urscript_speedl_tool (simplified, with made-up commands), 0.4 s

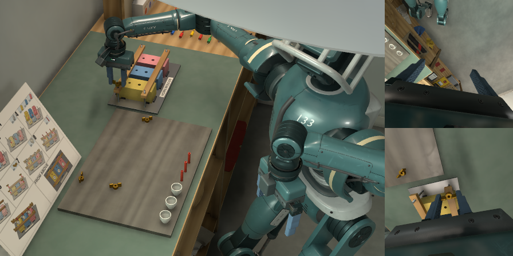R -210 1237 1622, 0 100 0, -97 0 26, 35. L 216 991 855, 0 100 0, 42 0 -91, 110. Base. Camera 1336, 2 66 75, 100 -4 0

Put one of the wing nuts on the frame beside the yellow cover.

right: speedl(in_tool([-0.001, 0.001, 0.009, 0.00, 0.00, 0.00]), a=5)
right: rq_move(255)
left: speedl(in_tool([0.000, 0.000, 0.000, 0.00, 0.00, 0.00]), a=5)
left: rq_move(0)
set_base([0.000, 0.000, 0.000])
